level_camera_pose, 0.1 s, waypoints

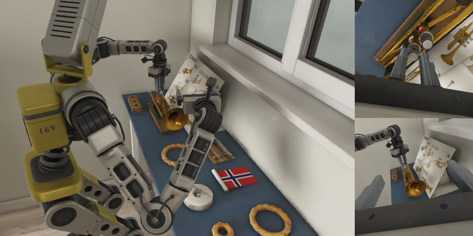R 74 415 859, -10 7 99, 99 -2 10, 110. L -74 604 1284, 0 100 0, 64 0 77, 22. Base. Camera 763, 1 52 86, 100 -2 0
R518604465490507599599498510110 L482651571500600500564500577022 B500500500

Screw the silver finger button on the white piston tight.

R518604465490507599599498511110 L481651571500600499565501576000
